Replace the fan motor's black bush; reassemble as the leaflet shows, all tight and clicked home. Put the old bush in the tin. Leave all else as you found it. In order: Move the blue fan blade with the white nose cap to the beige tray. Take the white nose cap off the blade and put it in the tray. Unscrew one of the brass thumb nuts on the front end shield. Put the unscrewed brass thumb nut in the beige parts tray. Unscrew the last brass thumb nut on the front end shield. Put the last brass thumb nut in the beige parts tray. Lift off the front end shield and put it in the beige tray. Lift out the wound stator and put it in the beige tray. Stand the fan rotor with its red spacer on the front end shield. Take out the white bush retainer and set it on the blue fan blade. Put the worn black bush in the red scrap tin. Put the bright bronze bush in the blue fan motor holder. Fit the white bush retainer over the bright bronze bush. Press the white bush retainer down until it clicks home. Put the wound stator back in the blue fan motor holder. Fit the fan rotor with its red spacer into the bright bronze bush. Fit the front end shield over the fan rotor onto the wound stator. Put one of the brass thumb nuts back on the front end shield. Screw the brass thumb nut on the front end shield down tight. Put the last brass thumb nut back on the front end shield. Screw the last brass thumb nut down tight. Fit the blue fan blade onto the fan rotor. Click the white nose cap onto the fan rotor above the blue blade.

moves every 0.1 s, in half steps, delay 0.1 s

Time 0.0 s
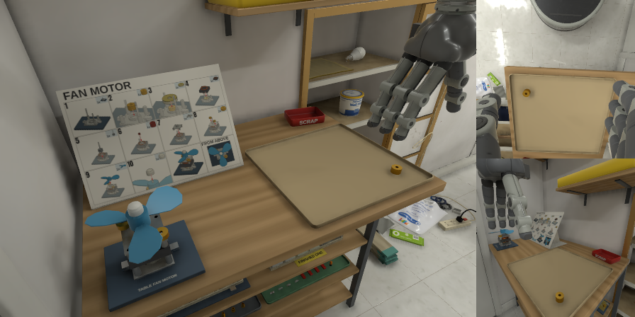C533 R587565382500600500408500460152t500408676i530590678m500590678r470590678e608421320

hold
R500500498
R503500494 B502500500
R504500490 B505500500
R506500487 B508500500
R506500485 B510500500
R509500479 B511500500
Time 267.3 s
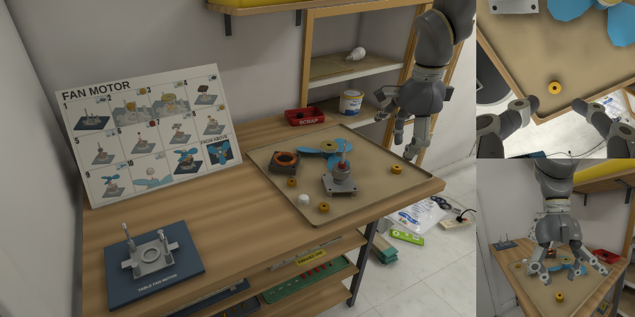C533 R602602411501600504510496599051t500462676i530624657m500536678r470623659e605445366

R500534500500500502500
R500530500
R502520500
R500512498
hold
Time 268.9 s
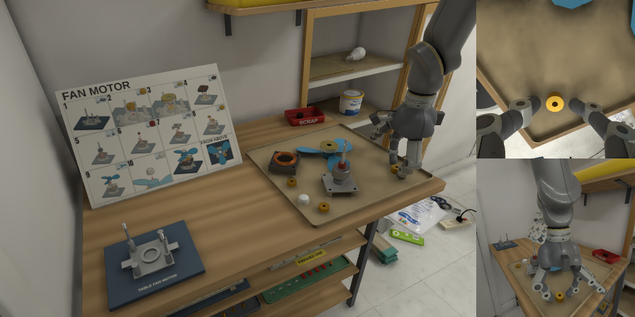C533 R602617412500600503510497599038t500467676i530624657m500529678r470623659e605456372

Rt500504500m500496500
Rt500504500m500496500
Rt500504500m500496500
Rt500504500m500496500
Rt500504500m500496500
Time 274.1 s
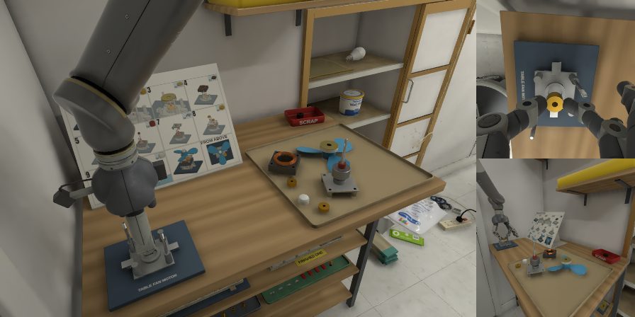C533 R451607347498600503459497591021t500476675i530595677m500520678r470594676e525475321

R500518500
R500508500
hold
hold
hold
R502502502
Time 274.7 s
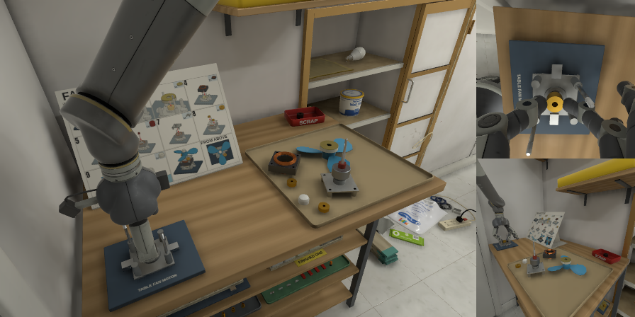C533 R451610347497600503459496591021t500476675i530595677m500520678r470594676e524477321

R501504504
R500506502
R500506502
R500506500
R500504500
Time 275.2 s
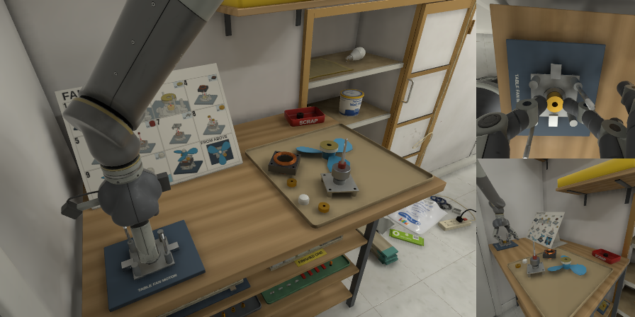C533 R451612348497600503459496591021t500476675i530595677m500520678r470594676e524479321

R500504500
R502506500
hold
hold
hold
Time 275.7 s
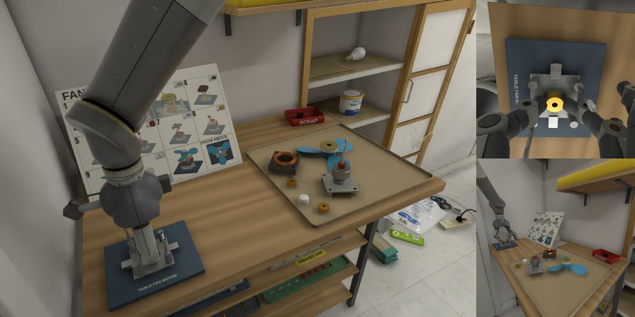C533 R451612348497600503459496591021t500476675i530595677m500520677r470594676e524479321

R498498500
R498494500
R500492500
R502492500
hold
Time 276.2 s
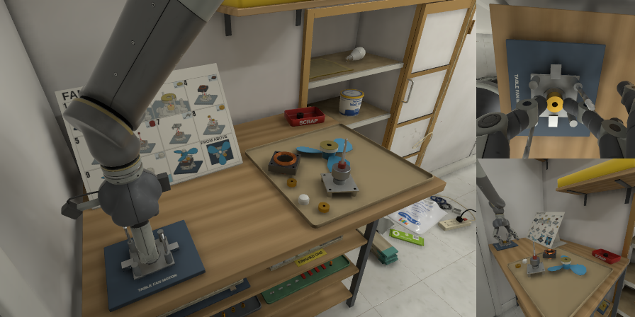C533 R451611348497600503459496591021t500476675i530595677m500520678r470594676e524478321

R500496500
hold
hold
R500500500
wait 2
R500502500
R500504500
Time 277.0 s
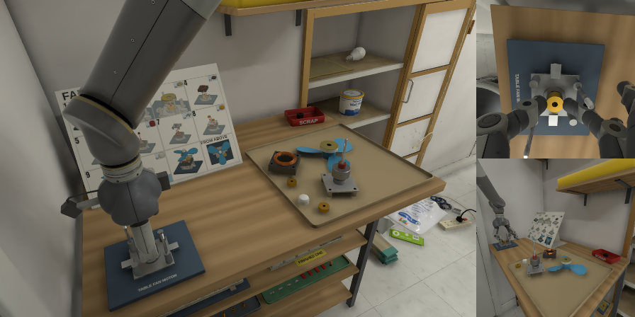C533 R451611348497600503459496591021t500476675i530595677m500520678r470594676e524478321

R500504500
R500504500
R500506500
hold
hold
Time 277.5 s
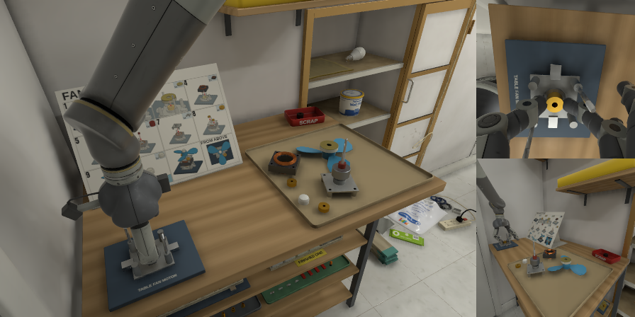C533 R451612348497600503459496591021t500476675i530595677m500520678r470594676e524479321

R500498500
R500494500
R500492500
R502490500
hold
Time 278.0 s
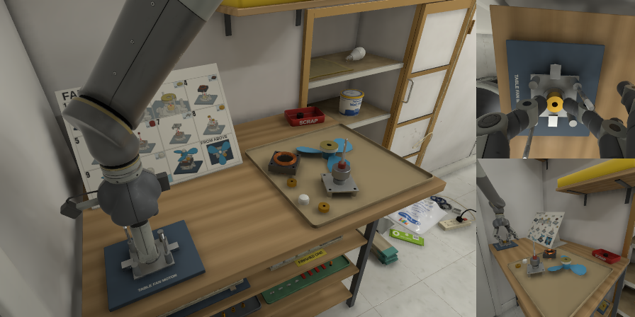C533 R451611348497600503459496591021t500476675i530595677m500520678r470594676e524478321

hold
hold
R500500500
R500502500
hold
R500502500
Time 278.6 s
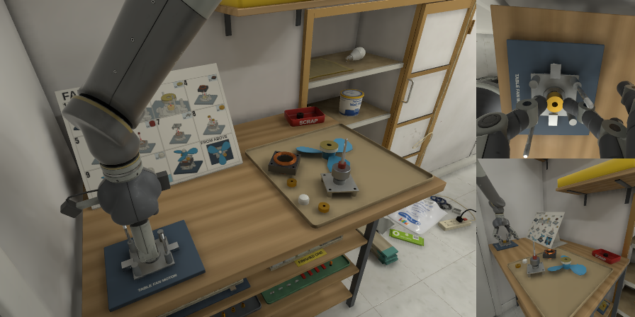C533 R451611348497600503459496591021t500476675i530595677m500520678r470594676e524478321

R502504500
R502506500
R500506500
R500504500
hold
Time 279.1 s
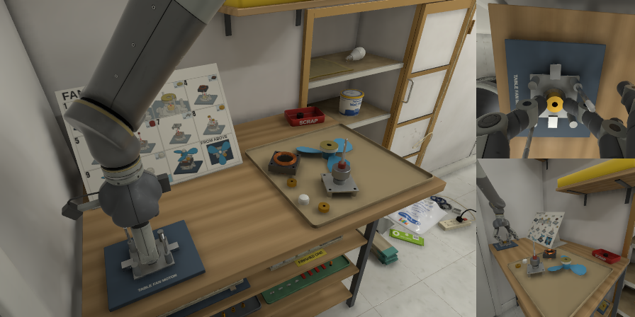C533 R451612348497600503459496591021t500476675i530595677m500520678r470594676e524479321

hold
Rt500507498m500490497
Rt500502499m500497499
R500498500t500499500m500501500
R500492500t500498500m500502500
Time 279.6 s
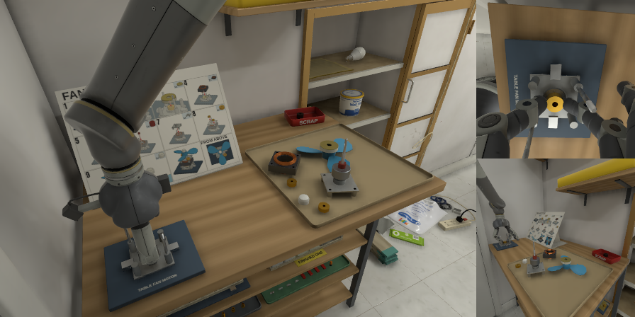C533 R451612348497600503459496591023t500475675i530595677m500521678r470594676e524479321

R500478500t500496500m500503500
R502464500t500495500m500504500
R504442503500502500500t500488500i500514492m500513500r500514493
R511428508500506498500t500481500i500517491m500520500r500520489
R529420523500510498500t500478500i500517490m500524500r500517490e531434511
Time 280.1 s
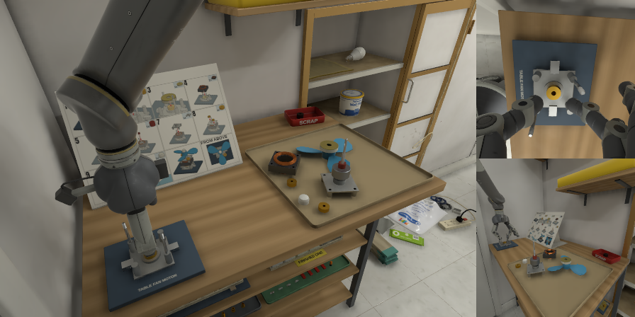C533 R452600348497600503461496592045t500465676i530605671m500533678r470605671e527469321

R549422538498510500500i500516489r500516489e539428520
R566436555498510500500t500490500r500512491e547432526
R577452563498512498500i500511491r500510493
R583470564498512498500r500506495
R585480566498512498500
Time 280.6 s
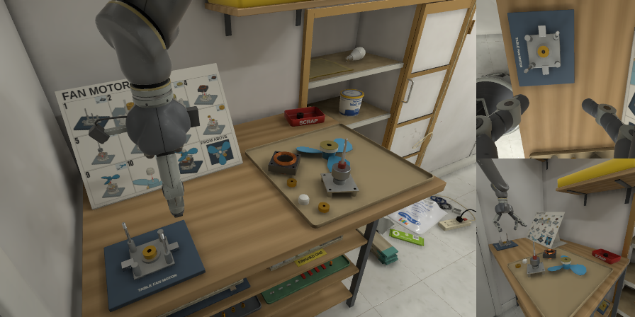C533 R470584363498600503471497596078t500449676i530622659m500550678r470623658e539451327

R586488569498512498500
R586494570498512498500i500502498
R586500569498512498500
R586504569498512498500
R586506569500512500500i500503497
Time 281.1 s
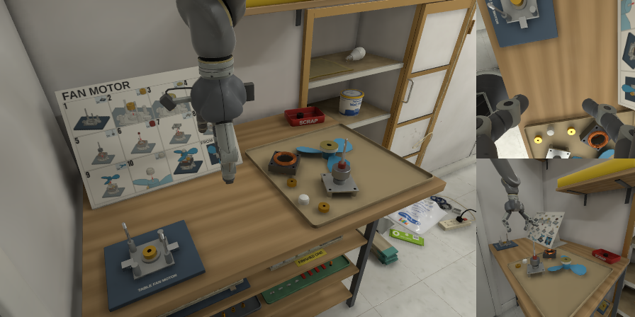C533 R494583381499600502482498598078t500448676i530622659m500550678r470624657e551445337

R586508570500512500500i500503497
R586512569498512498500
R584516568498512498500
R585518566500512500500
R585518566500512500500
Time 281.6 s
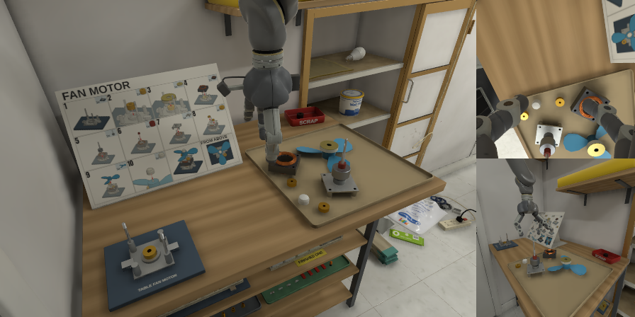C533 R518587400499600501494499600078t500448676i530622659m500550678r470624657e562445348

R587520567500512500500
R584522568500512500500
R585524566500512500500
R583526566500512500500
R583530566500512500500
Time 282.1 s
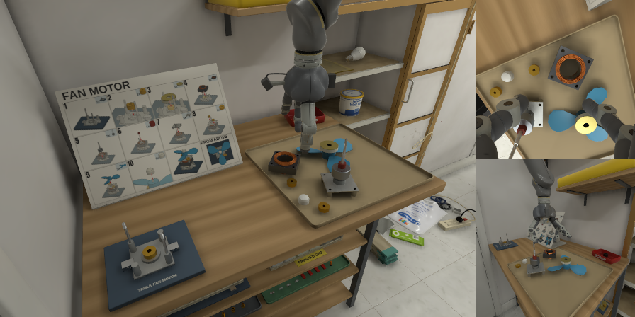C533 R541593418500600500505500600078t500448676i530622659m500550678r470624657e572451359

R579530563500512500500
R570530554500512500500
R559528546500510500500
R545524536500506500500
R532522527500504500500
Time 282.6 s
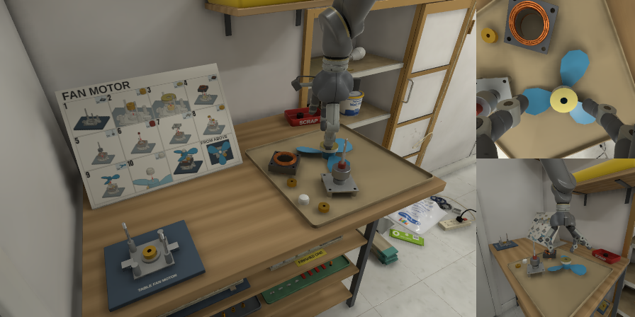C533 R559601432500600499515501599078t500448676i530622659m500550678r470624657e581460369

R520518517502504500500
R511514508
hold
hold
R500500500
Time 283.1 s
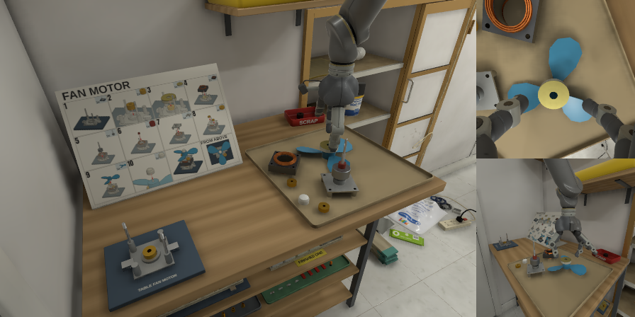C533 R562604435500600500516500599078t500448676i530622659m500550678r470624657e583463371

hold
Rt500504500i500503497m500496500
R498506498t500505500m500495500
R496514497t500505500
R494522497t500505500i500503497m500495500
R496524497t500505500m500495500
R498522498t500505500m500495500
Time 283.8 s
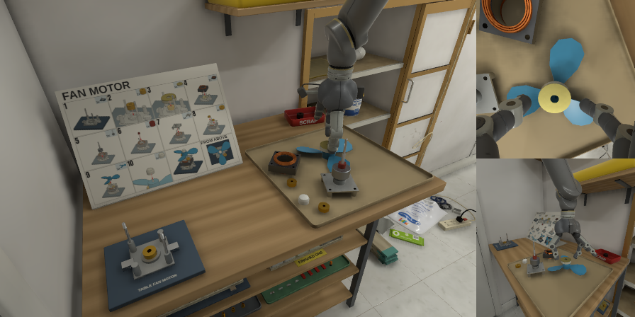C533 R562608434500600500516500599067t500454676i530621660m500544678r470624657e582466372

R500516500t500505500m500495500
R500508500t500505500m500495500
Rt500505500m500495500
Rt500505500m500495500
Rt500505500m500495500
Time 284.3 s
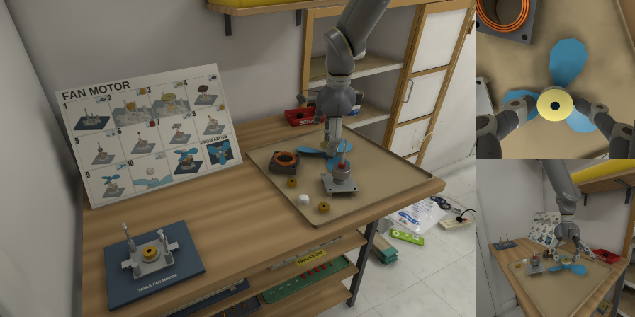C533 R562611434500600500516500599054t500460676i530621660m500537678r470624657e582467372

Rt500505500m500495500
Rt500501500m500499500
Rt500510498i500502498m500483496r500497503
Rt500521494i500498501m500467489r500493506
Rt500529490i500495504m500456481
Rt500529490i500493505m500458482r500492506
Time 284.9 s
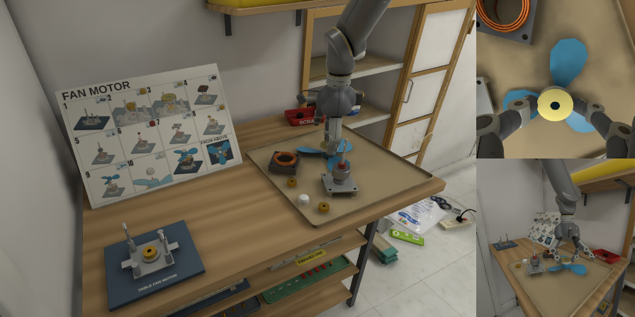C533 R562611434500600500516500599045t500464676i530616665m500533678r470619662e582467372

Rt500530489i500495504m500457481r500492506
Rt500530490i500496502r500492506
R500498500i500499500r500492505
R500492500i500499500r500492505
R498486498i500494503r500492505
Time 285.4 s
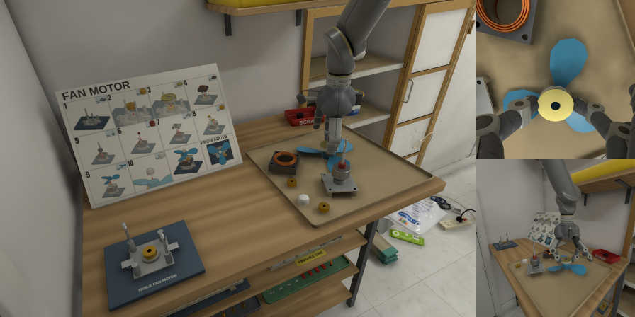C533 R562610434500600500516500599045t500465675i530608670m500533678r470608670e582467372

R487480490500498498500i500492505r500492505e497484493
R473474479500496498500t500529490i500492505r500492504
R453472464500492500500i500493503r500495502
R439472450500490500500i500497501r500497501
R428472442498490500500r500496502
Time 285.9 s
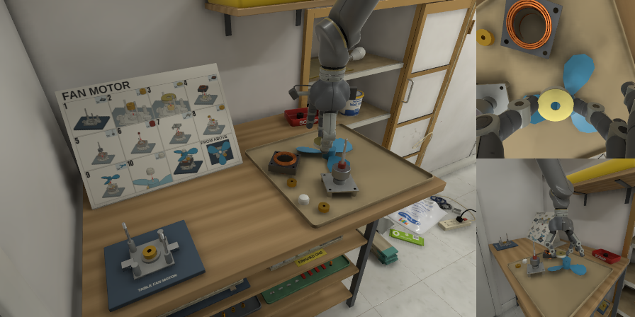C533 R552604426500600500511500599045t500465675i530598675m500533678r470598675e577459367

R421474439498488500500i500497501
R419476436500488500500
R421478435500488500500
R421478437500488500500
R419482436498488500500
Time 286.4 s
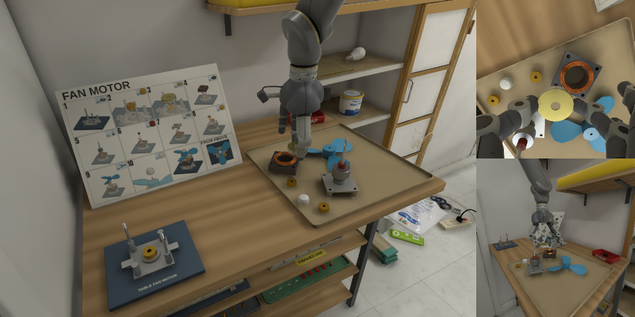C533 R530597409500600501500499600045t500465675i530595676m500533678r470595677e566452356

R419482436498486500500
R419484434500488500500
R419484434500488500500
R419484436500488500500
R419484436500488502500
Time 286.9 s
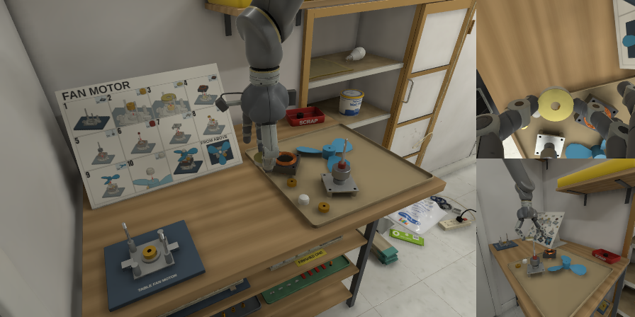C533 R509593393500600500489500599045t500465675i530595676m500533678r470595677e556450348

R419486434498488502500
R419488434500486500500
R417490436500488500500
R417492436500488500500
R419492436500488500500
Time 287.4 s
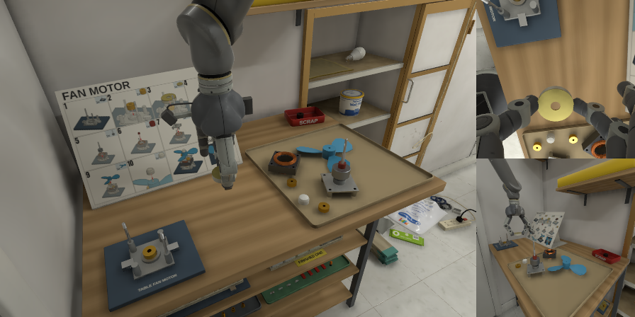C533 R484589374500600500476500597045t500465675i530595676m500533678r470595677e544452335

R419494434500488502500
R419496434500488502500
R421500435500488500500
R425506439500488500500
R432510447500490502500
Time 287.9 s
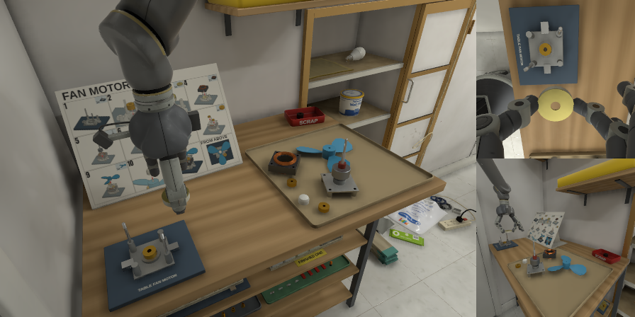C533 R464589358500600500466500594045t500465675i530595676m500533678r470595677e536457327

R444512455500492502500
R459516467500492502500
R469522477500494502500
R484520487
R495514495502498500500
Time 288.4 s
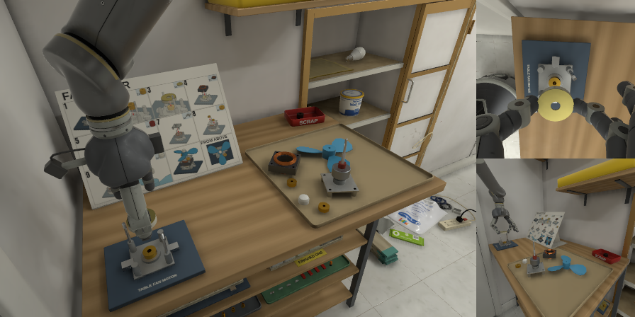C533 R451594348499600499459500591045t500465675i530595676m500533678r470595677e528467322

R500506500
hold
hold
hold
R500508500
R500520500
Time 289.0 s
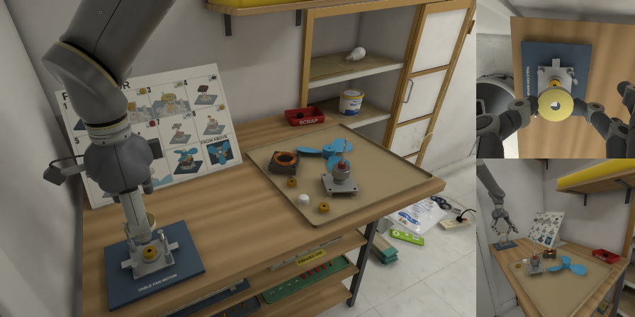C533 R451595348499600500459499591045t500465675i530595676m500533678r470595677e527469321

R500534498
R500544498
R500550498
R498546502
R500536500
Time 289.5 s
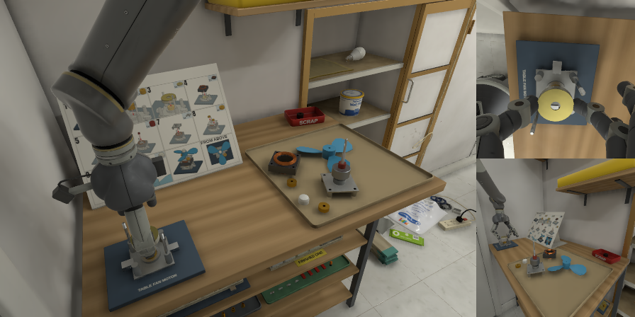C533 R451606347500600500459500591045t500465675i530595676m500533678r470595677e524477322

R502524500
R500514500
R500508500
R500506500
R502506500
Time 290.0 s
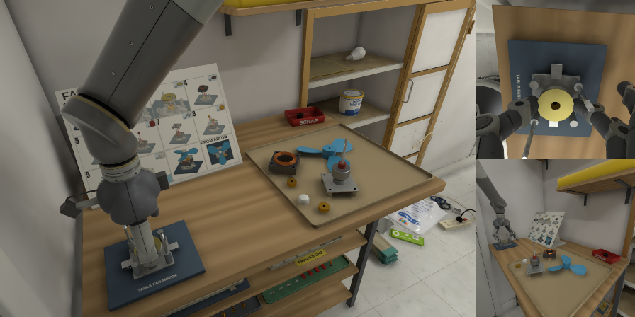C533 R450611347499600500459499591045t500465675i530595676m500533678r470595677e524480322

hold
hold
R500504502
R499502504
R498502502
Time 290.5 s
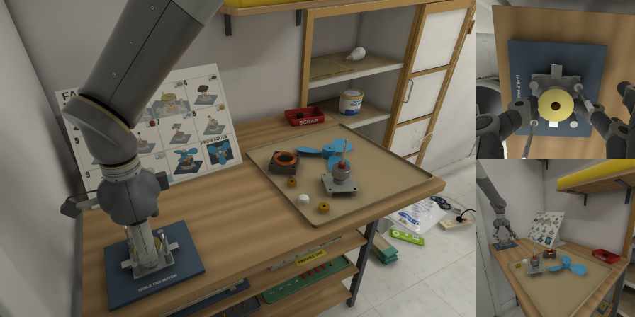C533 R450611347499600500459500591045t500465675i530595676m500533678r470595677e524481322

R496502499
R499502496
R501502494
R505502495
R507502497
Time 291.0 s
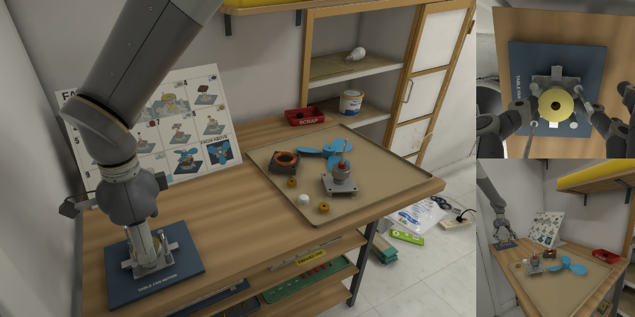C533 R450611347499600500459499591045t500465675i530595676m500533678r470595677e524480322

R506502501
R506500503
R503498505
R499498506
R495500505
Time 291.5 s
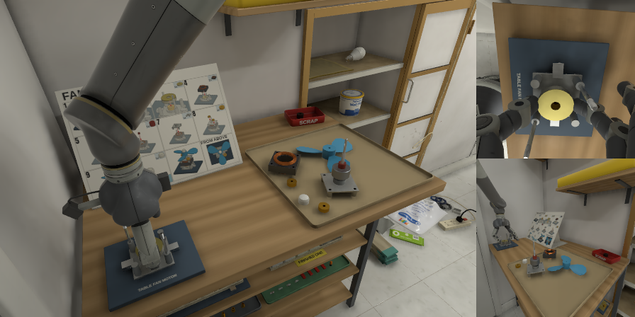C533 R451612347499600500459499591045t500465675i530595676m500533678r470595677e524480322

R495500503
R498500500
R500500498
hold
R500502498
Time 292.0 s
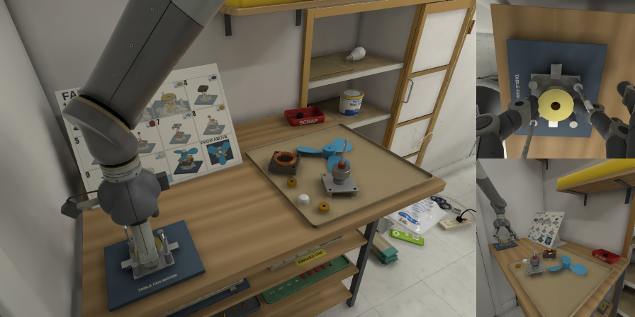C533 R451612348499600500459499591045t500465675i530595676m500533678r470595677e524481322

hold
hold
hold
R500502500
R500504500
R502504500
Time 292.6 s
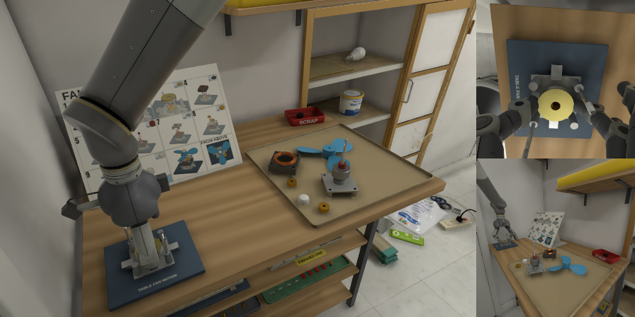C533 R451613347499600500459499591045t500465675i530595676m500533678r470595677e524481322

R500504500
R500502500
hold
hold
Rt500515497m500476493
Rt500499500m500499500
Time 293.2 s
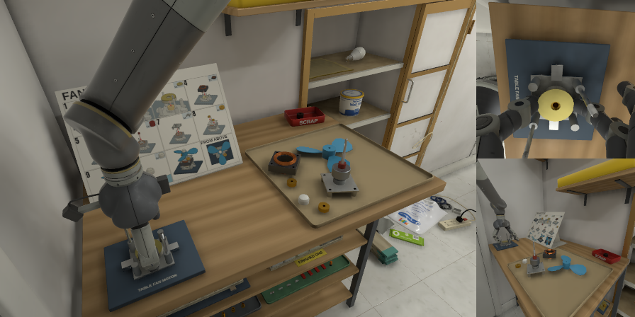C533 R451613347499600500459499591045t500465675i530595676m500533678r470595677e524482322

R500494500t500498500m500501500
R500486500t500498500m500502500
R500478500t500497500m500503500
R502476500498500498500t500496500i500508496m500505500r500509496
R502480500t500495500i500516491r500517491
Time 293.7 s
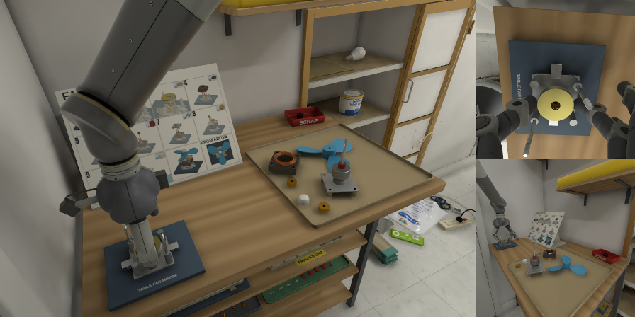C533 R451609347500600500459500591053t500461676i530596676m500537678r470596676e524479322

R500488502t500498500i500517491r500518489
R500494500i500516490r500514491
Ri500514490r500512491
Ri500512491r500512491
hold
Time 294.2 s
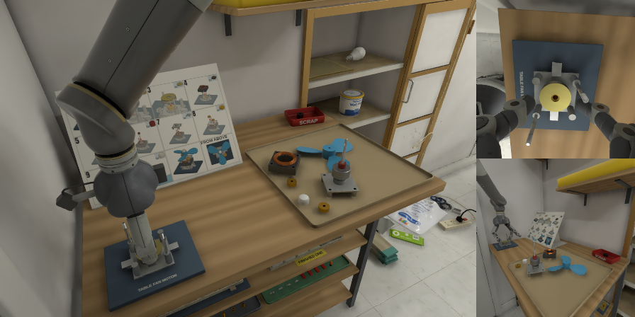C533 R451608347500600500459500591058t500458676i530620661m500540678r470619662e524478322

Rt500504500i500505496m500495499r500506495
Rt500512500m500487499
Rm500488500
Rt500512500m500488500
R500502500t500511500m500490500
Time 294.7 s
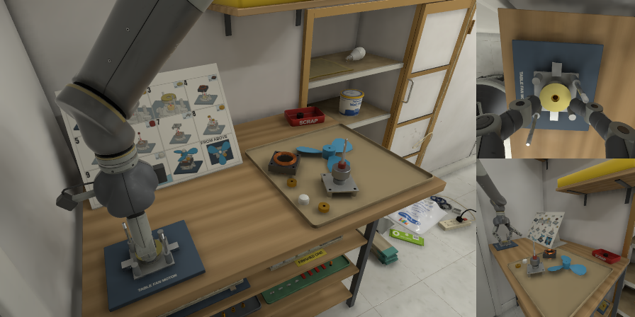C533 R451608347500600500459500591036t500469676i530625657m500528678r470625657e524478322

Rt500508498i500498501m500488496r500498501
Rt500502500i500499500m500498500r500499500
R500500500t500504499m500494498
Rt500514495i500496504m500480492r500496503
R502502500t500502500i500501500m500498500r500501500
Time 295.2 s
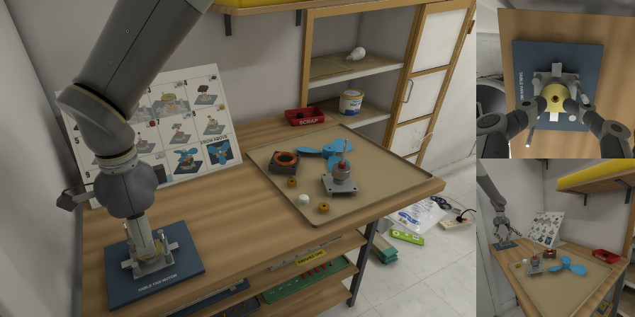C533 R451608347500600500459500591014t500478674i530623658m500515675r470623658e524478322

Rt500511497i500497503m500485495r500498502
R500502500t500495503i500502498m500512506r500503498
hold
hold
hold
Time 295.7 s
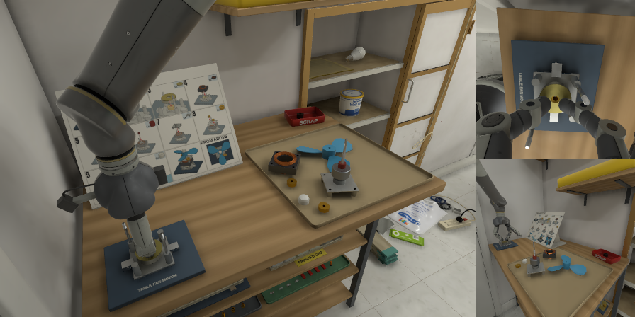C533 R451608347500600500459500591016t500479675i530624657m500518678r470625657e524479322

R502504500
R502508500m500501500
R500512500
R500518500t500499500
R500522500
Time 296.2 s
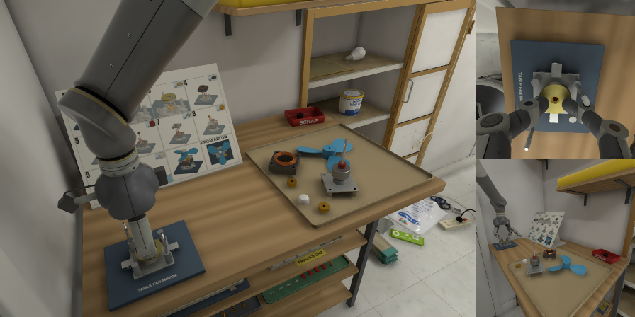C533 R451609348500600500459500591018t500478675i530624657m500519677r470625657e524480322

R500524500t500499501m500502501
R500524498
Rt500501500i500499501m500498500
Rt500505499i500494505m500492498r500496503
Rt500509497i500493506m500486495r500492507
R500522498t500508497r500492507
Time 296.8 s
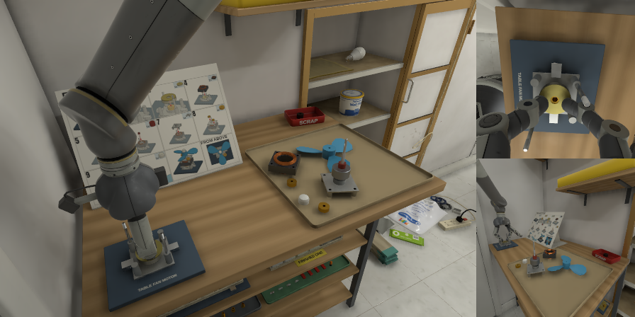C533 R451610347500600499459501591015t500478675i530622659m500517676r470623659e524480322

R499514504t500501500i500498501m500499499r500496503
R497506506t500489502i500504497m500517504r500503498
R497496506t500482503i500507494m500527505r500505496
R500486502t500481503m500524504r500510491
R500474498t500484502r500505496
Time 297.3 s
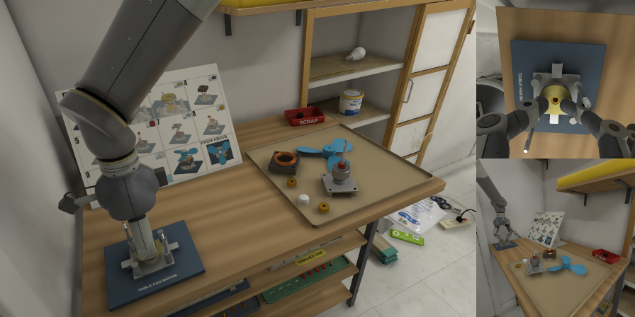C533 R451609348501600499459501591031t500471675i530623658m500525677r470620662e524479322

R500464500t500493500i500503497r500504496
R500456500t500498500
R502450500t500501500r500501499
R500452500e512468502
R500462500e510478504
